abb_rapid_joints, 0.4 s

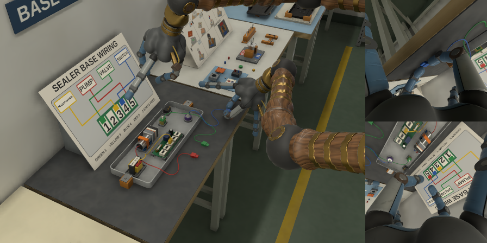R joints 24 81 -82 83 62 -84 56, 870 -62 245, 38 1 -93, 93 2 38, 23, tips 0 -21 179, 146 0 158, 0 21 179, -146 0 158. L joints -21 51 -68 63 6 -86 -2, 706 -294 -1, 64 9 -76, -15 99 0, 20, tips 0 20 162, 146 0 158, 0 -19 162, -141 0 162. Torso joints 405. Base. Camera 321 750 873, 37 -67 -64, -88 -48 -1
T_ROB_R: MoveAbsJ [24.2,81.5,-81.8,82.6,61.9,-84.4,55.8], vmax, fine, tool0;
T_ROB_R: g_MoveTo 22.7;
T_ROB_R: Set_thumb [0.0,-21.2,178.6];
T_ROB_R: Set_index [145.8,0.0,157.7];
T_ROB_R: Set_middle [0.1,21.1,178.9];
T_ROB_R: Set_ring [-145.9,0.0,157.6];
T_ROB_L: MoveAbsJ [-21.4,51.0,-67.9,62.6,5.7,-85.5,-2.2], vmax, fine, tool0;
T_ROB_L: g_MoveTo 19.7;
T_ROB_L: Set_thumb [0.0,19.9,161.9];
T_ROB_L: Set_index [145.7,-0.3,157.7];
T_ROB_L: Set_middle [-0.2,-19.3,161.9];
T_ROB_L: Set_ring [-141.1,0.0,161.9];
Set_torso [404.9];
Set_base [0.0,0.0,0.0];

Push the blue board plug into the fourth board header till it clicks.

T_ROB_R: MoveAbsJ [24.2,81.5,-81.8,82.7,61.9,-84.5,55.8], vmax, fine, tool0;
T_ROB_R: g_MoveTo 22.8;
T_ROB_R: Set_thumb [0.0,-21.3,178.7];
T_ROB_R: Set_index [146.2,0.0,157.6];
T_ROB_R: Set_middle [0.1,21.5,179.0];
T_ROB_R: Set_ring [-145.8,0.0,157.7];
T_ROB_L: MoveAbsJ [-21.6,50.2,-70.5,62.8,0.4,-85.3,1.1], vmax, fine, tool0;
T_ROB_L: g_MoveTo 8.8;
T_ROB_L: Set_thumb [0.0,16.4,159.4];
T_ROB_L: Set_index [132.8,-0.2,167.9];
T_ROB_L: Set_middle [-0.2,-12.9,158.2];
T_ROB_L: Set_ring [-132.8,0.0,168.2];
